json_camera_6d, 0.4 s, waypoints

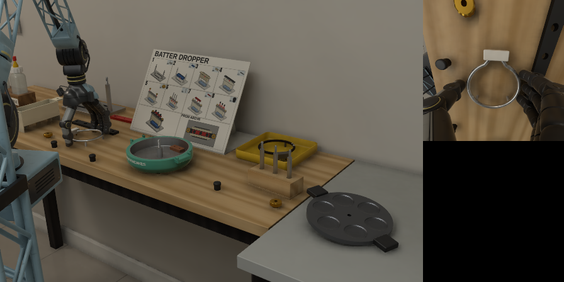R -428 -27 1789, 7 93 36, 59 -33 74, 121, tips 0 -72 176, 30 61 179, 0 73 178, -30 65 178. Camera 636, -3 -93 -36
{"arm": {"position": [-0.428, -0.027, 1.789], "rotation": [-0.808, -0.158, 0.568, 0.585, -0.331, 0.740], "gripper": 0.121, "thumb": [0.000, -0.072, 0.176], "index": [0.030, 0.061, 0.179], "middle": [0.000, 0.073, 0.178], "ring": [-0.030, 0.065, 0.178]}}

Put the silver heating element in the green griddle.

{"arm": {"position": [-0.428, -0.027, 1.789], "rotation": [-0.808, -0.158, 0.568, 0.585, -0.331, 0.740], "gripper": 0.091, "thumb": [0.000, -0.053, 0.177], "index": [0.030, 0.045, 0.179], "middle": [0.000, 0.059, 0.179], "ring": [-0.030, 0.048, 0.179]}}
